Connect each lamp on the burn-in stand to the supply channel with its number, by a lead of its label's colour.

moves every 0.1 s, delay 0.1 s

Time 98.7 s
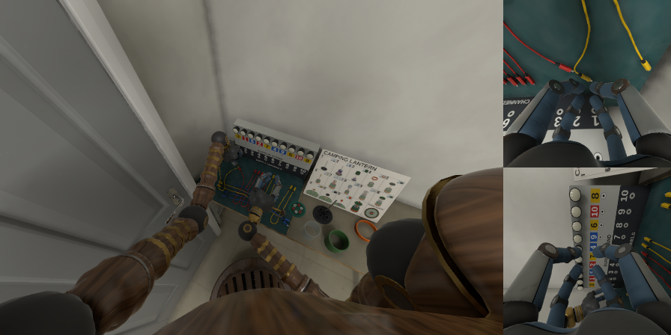C554 R528681363543500590436571531036t500472679i528500679m500528678r473500679e572671227 L473717425518593531405525479021t500520679i520500679m500480679r480500679e447653299 E490554

Li502500501
hold
R499499499
R495499501 L500499498500498500500
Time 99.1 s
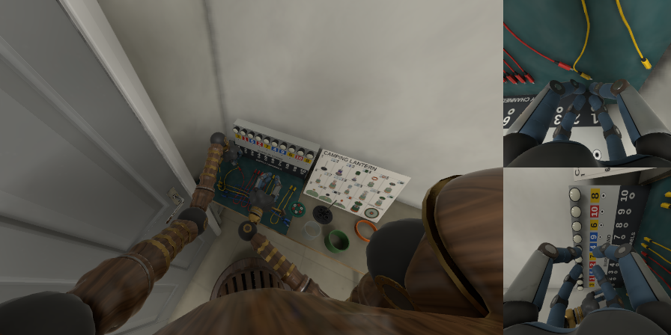C554 R528681362543500590436571531036t500472679i528500679m500528678r473500679e572671227 L473717425519593533406527480018t500519679i518500678m500482678r481500678e447654298 E490554

R491500503 L499499498500496500500
R485500506 L499499498500492500500
R480499508 L499499499500489500500
R478499510 L500499498500487500500
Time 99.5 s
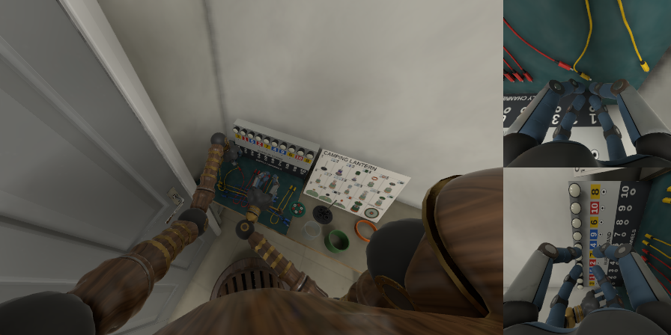C554 R524681364543500590436571531036t500472679i528500679m500528678r473500679e570672230 L472717425517593534407527474018t500519679i519500679m500481679r481500679e448654297 E490554

R479499509 L500499498500485500500
R483499507 L500499498500483500500
R489499504 L499499498500483500500
R494499502 L500499497500483500500
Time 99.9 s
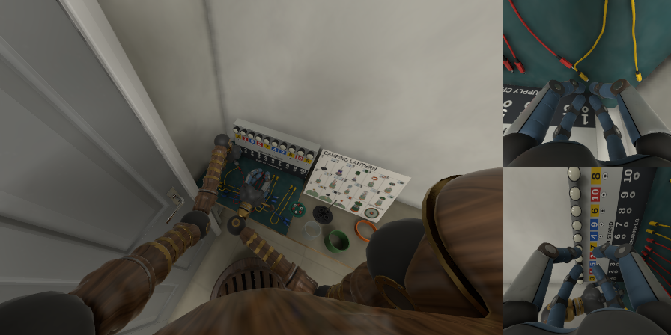C554 R515681368543500590436571531036t500472679i528500679m500528678r473500679e565674238 L472717424509593536416527453018t500519679i519500679m500481679r481500679e450655295 E490554

L499498497500483500500
L499499498500483501500
L499499498500483501500
L500499498500484500500
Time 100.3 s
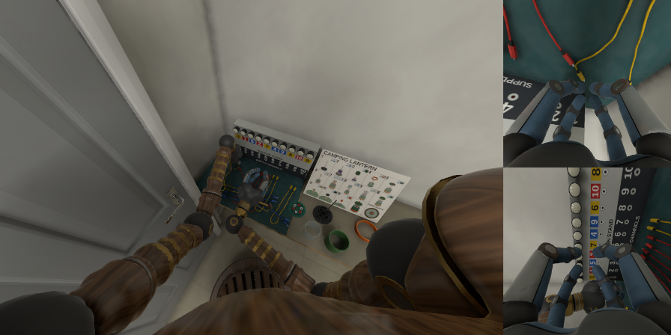C554 R514681369543500590436571531036t500472679i528500679m500528678r473500679e564674240 L471717424499593537431527433018t500519679i519500679m500481679r481500679e453655295 E490554

L500499498500484500500
L499499498500486500500
L500499499500488500500
L500499499500492500500
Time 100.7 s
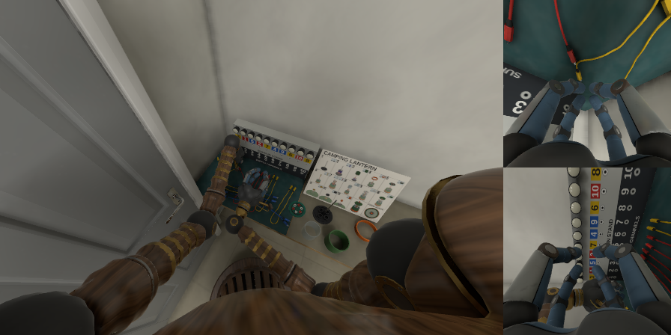C554 R514681369543500590436571531036t500472679i528500679m500528678r473500679e564674240 L470717423491593536449527418018t500519679i519500679m500481679r481500679e456654296 E490554

L500499499500495501500
hold
L499499499500499500500
hold
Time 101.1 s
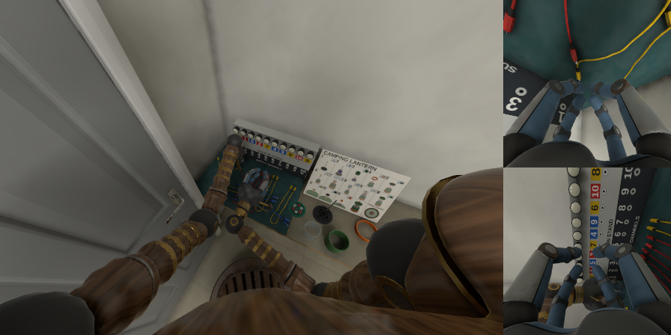C554 R514681369543500590436571531036t500472679i528500679m500528678r473500679e564674240 L471717423487593535457526414018t500519679i519500679m500481679r481500679e457653297 E490554

hold
L500504498
L501510498
L502515501501499500500
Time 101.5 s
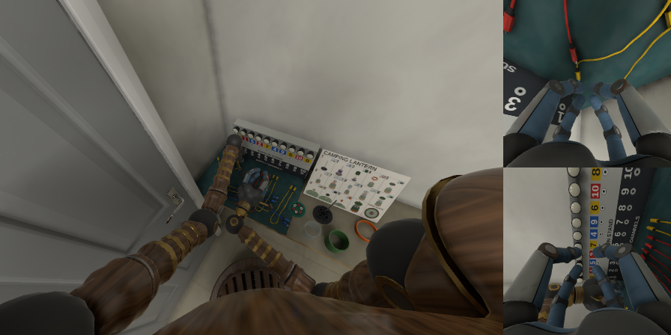C554 R514681369543500590436571531036t500472679i528500679m500528678r473500679e564674240 L470718423487593535457526414018t500519679i519500679m500481679r481500679e457653297 E490554

L503516505
L505512510
L506507514500500500500
L505506512
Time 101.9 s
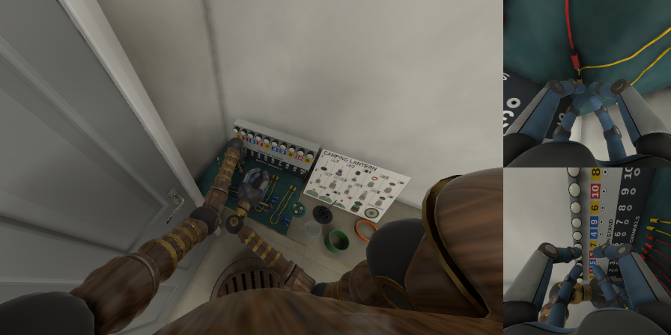C554 R514681369543500590436571531036t500472679i528500679m500528678r473500679e564674240 L472725426486593535458527413018t500519679i519500679m500481679r481500679e458651300 E490554

L504507508
L502506503
R500499498 L500504499
hold
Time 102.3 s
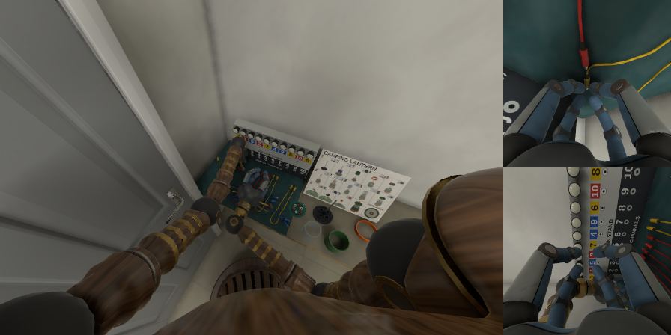C554 R514681369543500590436571531036t500472679i528500679m500528678r473500679e564674239 L474728430486593535458526413018t500519679i519500679m500481679r481500679e460646305 E490554

hold
Lt500497500i498500500m500502500r502500500
Lt500495500i495500500m500505500r504500500
Lt500495500r505500500
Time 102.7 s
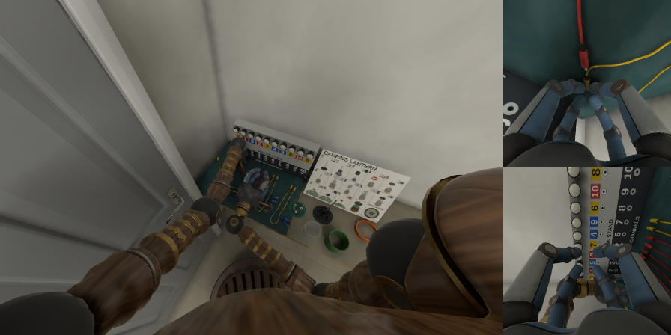C554 R514681369543500590436571531036t500472679i528500679m500528678r473500679e564674239 L474729430486593535458527413017t500519679i519500679m500481679r481500679e460646305 E490554

Lt500495500i495500500m500505500r505500500
Lt500495500i494500500m500505500r505500500
Lt500495500i494500500m500505500r505500500
Lt500494500i493501499m500506500r506500500
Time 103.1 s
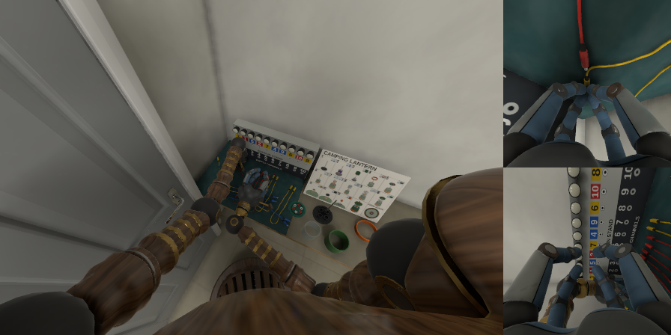C554 R514681369543500590436571531036t500472679i528500679m500528678r473500679e564674240 L474729430486593535458527413006t500513679i515499680m500487679r486500679e460646305 E490554

Lt500494499i492501498m500506499r507500499
Lt500491495i486501493m500512494r511500494
Lt500478486i467501478m500530479r530500479
Lt500467476i453502462m500544463r543500464
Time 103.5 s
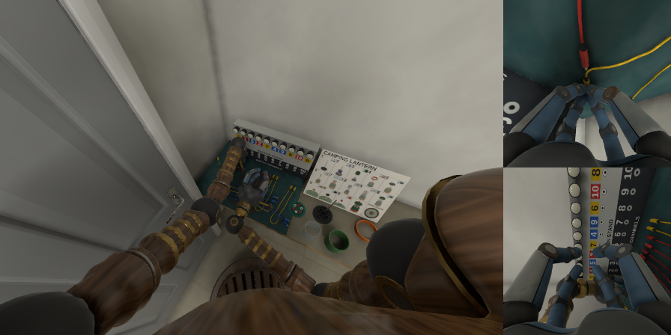C554 R514681369543500590436571531036t500472679i528500679m500528678r473500679e564674240 L474728430486593535458527413002t500511681i513498682m500489681r489500681e460646305 E490554

Lt500465473i450502456m500547458r546500459
Lm500546460
Lt500469477i454504462m500542465r542500465
Lt500473482i460504470m500536473r536500473
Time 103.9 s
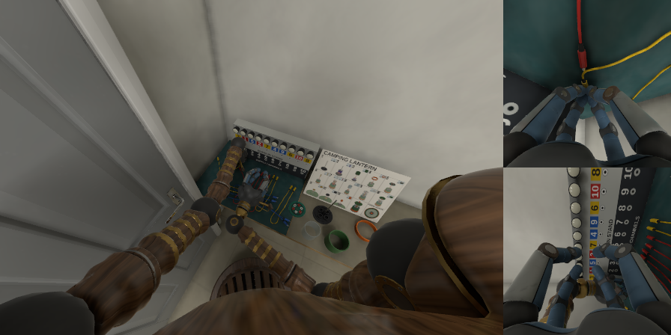C554 R514681369543500590436571531036t500472679i528500679m500528678r473500679e564674240 L474729430486593535458527413000t500509680i512496681m500492679r490500679e460646305 E490554

Lt500479487i467504478m500528481r529500481
Lt500482489i472504482m500524484r524500484
hold
hold
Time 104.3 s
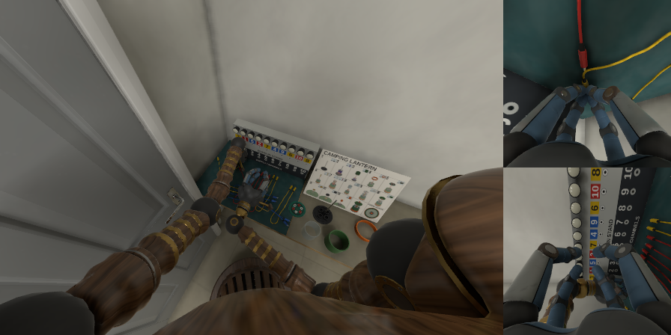C554 R514681369543500590436571531036t500472679i528500679m500528678r473500679e564674240 L474729430486593535458527413000t500509680i512497681m500491680r490501680e460646305 E490554

hold
L499497496
L499494493
L500490489
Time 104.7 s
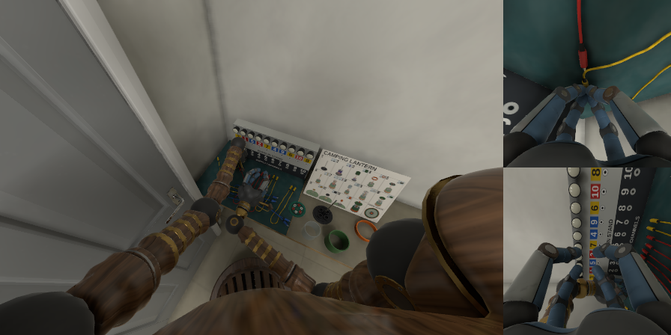C554 R514681369543500590436571531036t500472679i528500679m500528678r473500679e564674239 L473728430486593535458527413000t500510680i512497681m500491680r489501680e459647304 E490554

L500487484
L500481480500502499500t500480488i469503480m500526482r527499482
L500477477500505497500t500477485i465503476m500531478r532499478
L499473474500507494500t500474482i461503471m500535473r536499473
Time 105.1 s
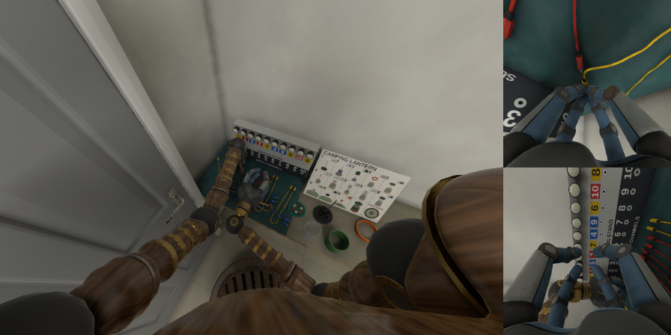C554 R514681369543500590436571531036t500472679i528500679m500528678r473500679e564674239 L474723424487593536457527414000t500510680i512497681m500491679r490501680e458653297 E490554

R498499499 L499470474499510492500t500471479i457503466m500538469r539499469
R494500501500500501500 L499469476499512491500t500468476i454503461m500542464r543499464
R488501504501499502500 L500470480499514490500t500466474i451504457m501545460r546499460
R480503508502498504500 L501473485499515489500
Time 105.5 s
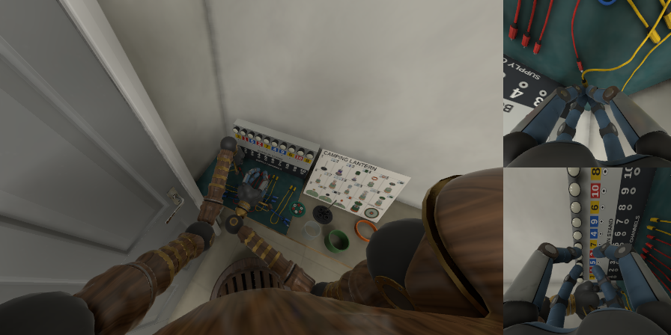C554 R513681370543500590436570531036t500472679i528500679m500528678r473500679e563674241 L474710413503593536448532421000t500509680i512496681m499492679r490501680e453661286 E490554

R472503511502497506500 L501475490499515488500
R464505514502496507500 L501478496499515488500
R458505516503496508500 L502480500499515489500
R456505516503495509500 L502481501499515489500
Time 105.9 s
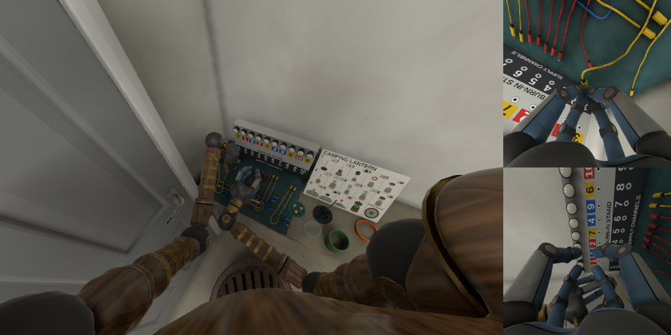C554 R501683375539500592429564530036t500472679i528500679m500528678r473500679e557675250 L476699408526591532438541433000t500509680i512496681m500492679r490501680e449662285 E490554

R458505516503495508500 L503482501499515488500
R462504514503495507500 L503484500499513489500
R469503512502496506500 L503486500499511492500
R478502508501497505500 L502489500500508494500t500468476i453504460m500542463r543499463
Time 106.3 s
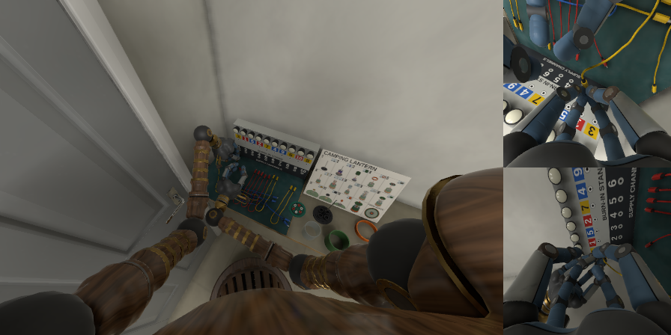C554 R482686382534499594420553529036t500472679i528500679m500528678r473500679e548674263 L478692408547585524433551447000t500509680i512496681m500492679r490501680e447659290 E490554

R486501505500498503500 L501493499500505496500t500471479i457504465m500539468r540499468
R494500501500498502500 L501496499t500476484i464504474m501532477r533499476
R499500499500499501500 L501497500500501499500t500482489i472504482m501524484r525499484
L501499499m501523484
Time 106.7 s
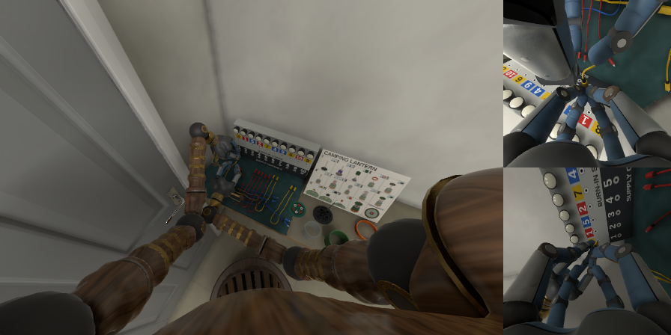C554 R475686385531500595417548527036t500472679i528500679m500528678r473500679e544673268 L479689408553582519432555452000t500509680i512496681m499492679r490501680e446657293 E490554

hold
hold
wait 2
R501499500
hold
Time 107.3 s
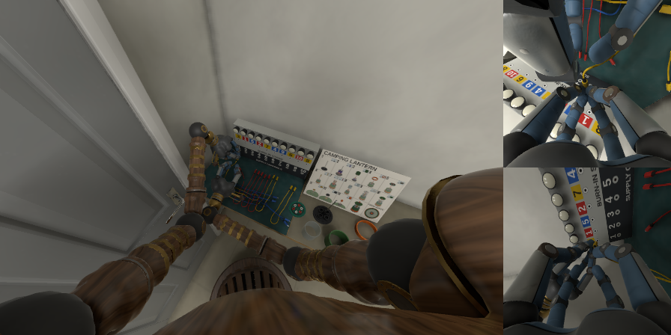C554 R475687385531500595417548527036t500472679i528500679m500528678r473500679e544674267 L479689408554582519432556453000t500510680i512497681m499492679r489501680e446657294 E490554

hold
hold
R503499503497499499500
R505498508493497498500
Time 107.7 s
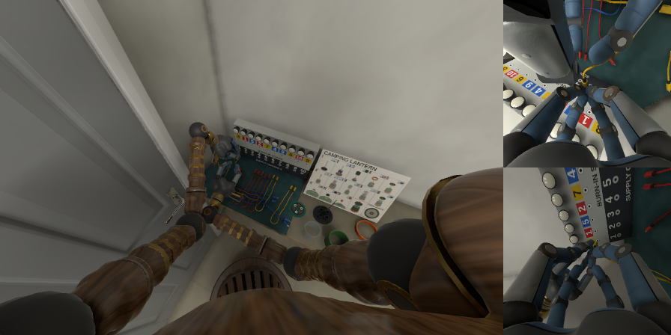C554 R475687385530500595417549526036t500472679i528500679m500528678r473500679e544674268 L479689408554582519432556453000t500510680i512497681m499492679r489501680e446657294 E490554

R508497514490496497500
R509498518489495497500t500501500i498500500m500499501r501500500
R507502519492496498500t500503498i494500497m500496498r506500497
R504508516496498499500t500502500i497500500m500498500r503500500
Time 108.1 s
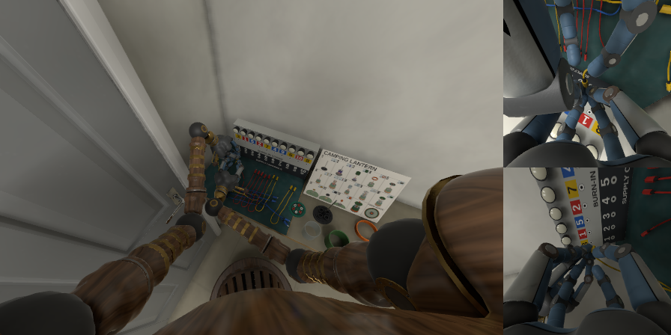C554 R478687392525513596418555514035t500473679i527500679m500527679r473500679e546674266 L479689408554582519432556453000t500510680i512497681m499492679r489501680e446657294 E490554

R503510514t500502500i497500499m500497499r503500499
R503508512t500508496i488500494m500487494r512500494
R503505509t500502501i499500501m500498501r501500501
R502502506t500505498i492500497m500493497r507500497
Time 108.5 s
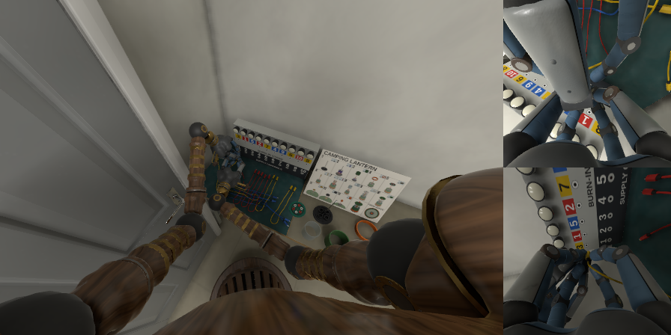C554 R479691398524515596418556512020t500479676i518500675m500519675r482500675e546674268 L479689408554582519432556453000t500510680i512497681m499492679r489501680e446657294 E490554

Rt500497502i505500503m500505503r494500503
hold
Rt500499502i503500503m500503503r497500503
R500499500t500503501i498500501m500498501r501500502
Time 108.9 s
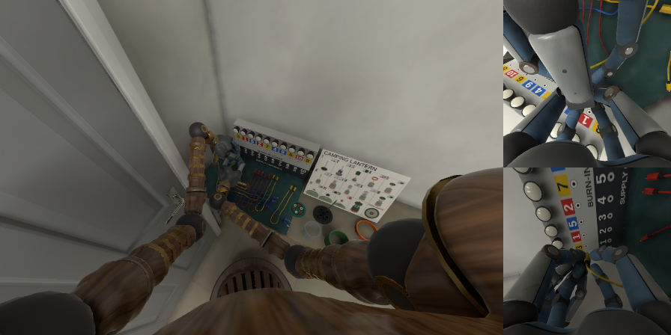C554 R479692400524515596418556512025t500477678i522500678m500522678r480500677e545674269 L479688408554582519432556453000t500509680i512497681m499492679r489501680e446657294 E490554

Rt500504501i496500501m500496501 Lt500480488i470503480m501526483r527499482
Rt500505500i495500500m500495500r502501501 Lt500477485i465503475m501530478r532499477
Rt500506500i494500500m500495500r503500501 Lt500474482i461503471m501535474r536499473
Rt500507499i494500500m500494500r504500501 Lt500471479i457503466m501538469r540499468
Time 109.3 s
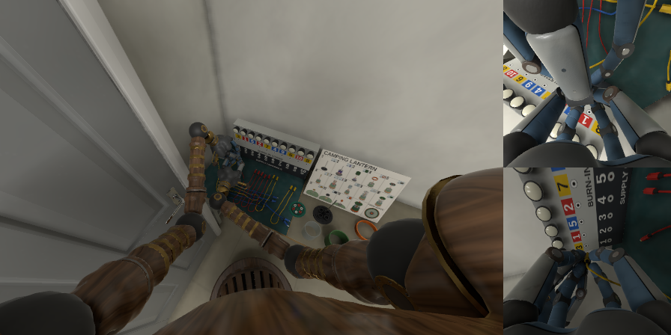C554 R479691400524515596418556512018t500480680i518500679m500518679r482500678e545673269 L478689408554582519432556453000t500509680i512497681m499492679r490501680e446657294 E490554

Rt500508499i494500500m500494500r505500501 Lt500468477i454504462m501542465r543499464
Rt500509498i494500499m500494499r506500499 Lt500466474i451504457m501545460r546499459
Rt500509498i498500499m500493499r507500499
Rt500509498m501498499r508500498
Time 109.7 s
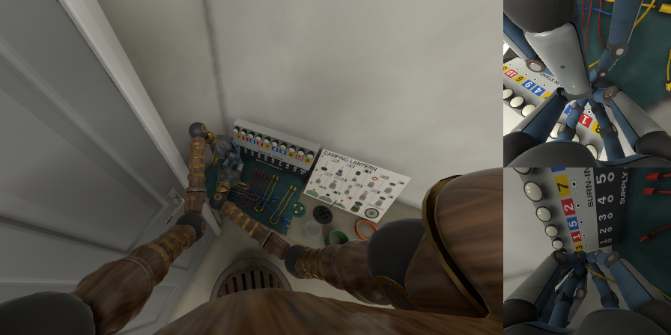C554 R479691399524515596418556512008t500485681i513500680m499513680r485501680e545674269 L478689409554582519432556453000t500509680i511496681m499492679r490501680e446657294 E490554

Rt500509495i490500495m501491495r511499494
Rt500518489i477500487m500478487r523499486
Ri478500488m500479488
Rt500512494i485500493m500487493r514499492
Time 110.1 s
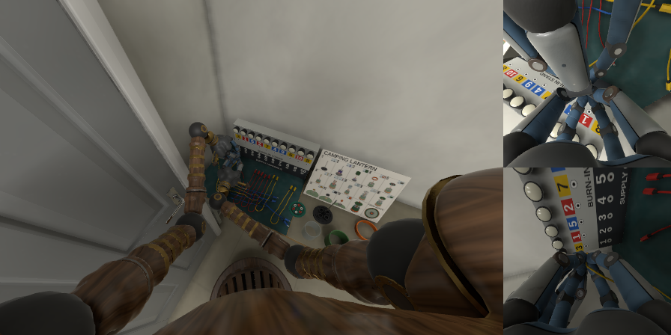C554 R479692399524515596418556512001t500488680i510500679m500509679r489501679e545674269 L478688409554582519432556453000t500509680i511496681m499492679r490501680e446657294 E490554

Rt500513493i484500491m500486492r515499491
Rt500514492i483500490m500485491r516499490
Rt500515492i482500489m500483490r518499490
Rt500515491i481500488m500482489r519499489
Rt500516491i480500488r520499488
Rt500517490i479500487m500480488r521499487
Rt500518490i477500486m500479487r522499486
Rt500519489i476500485m500478486r523499485 Li452504458m501544461r546499460
Rt500519488i475500484m500477485r524499484 Lt500476482i464504470m501533473r535499472
Rt500520487i474500482m500476483r525499483 Lt500496493i488504489m501508491r510499490
Rt500521487i473500482m500475483r527499482 Lt500510498i507504497m501490499r492499498
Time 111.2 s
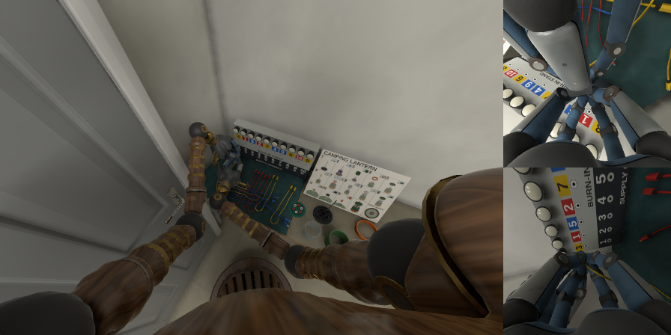C554 R479692399524515596418556512001t500489680i509500680m500509679r489501679e545674269 L478688409554582519432556453000t500510679i511496680m499492679r489501680e446657294 E490554

Rt500522487i472500481m500474482 Lt500511500i509504499m501488501r490499500
Rt500522486i471500480m500473481r528499480
Ri470500479m500472480r529499480 Li509503503
Rt500523485i469500478m500471479r530499479 Lt500502501i510503504
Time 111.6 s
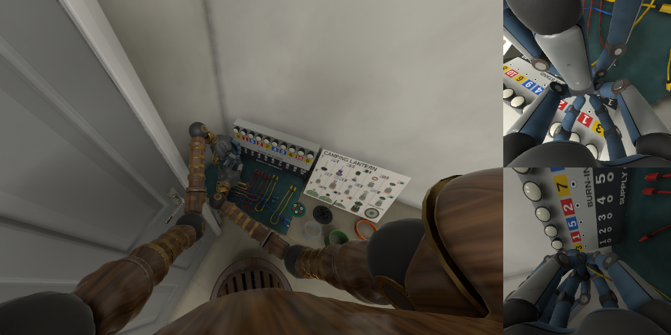C554 R479692400524515596418556512000t500489680i509500679m500509679r489501679e545673269 L478688408554582519432556453020t500520679i514498676m499481679r480500679e446657294 E490554

Rt500524484i468500477m500470478r531499477 Li511504504
Rt500525484i467500476m500469477r532499477 Li512504505
L501500498t500499500i512505505
L501497498i513505506
L501492498i514505506e504497505
L500485498500500501500i514504506
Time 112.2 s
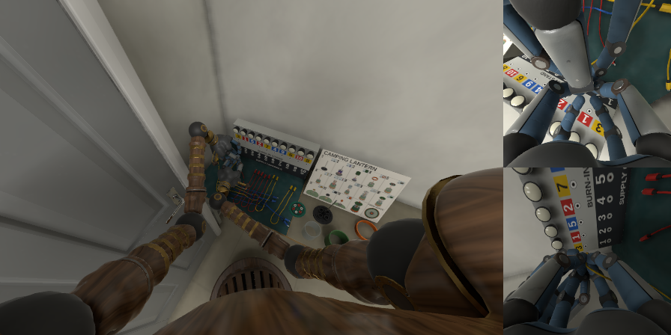C554 R479692399524515596418556512000t500489680i509500679m500509679r489502679e545674269 L478688409554582519432556453021t500521679i517500677m500480679r479500679e446656294 E490554

L498478499501501503500r501500500
L495476500504502506500i506500503
L494475499507502508500i494498498
L493475498509502510500i491497497
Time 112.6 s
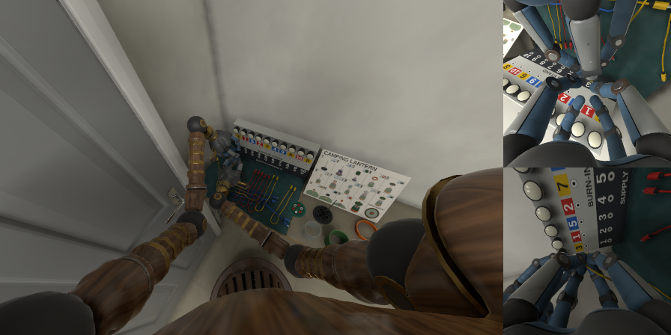C554 R479691400524515596418556512000t500489680i509500679m500509679r489502679e545673269 L477680409550584521429554455021t500521679i530503682m500480679r480500679e447655296 E490554

R500499499 L491476498510503512500t500499499i491498496m500502499r501500499
R498499503500501498500 L490477498511503513500t500499500i495499498m500501500r501500500
R495499508501502497500 L491478498511503513500t500499500
R490497516502503495500 L491479499510503512500
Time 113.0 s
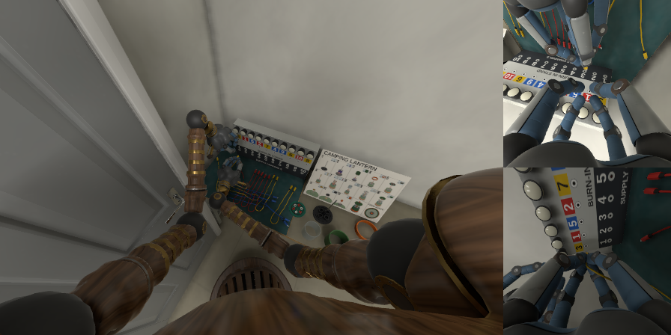C554 R479691401525515596419557512000t500489680i509500679m500509679r489502679e544673271 L472669409536587532418547466019t500520679i520500679m499481679r481500679e446657294 E490554

R487497522503504493500 L492480499509502511500
R484497528503505492500 L494485499507501508500
R484497532503506491500 L497491498505501505500
R488498532503505492500 L498495498502501503500
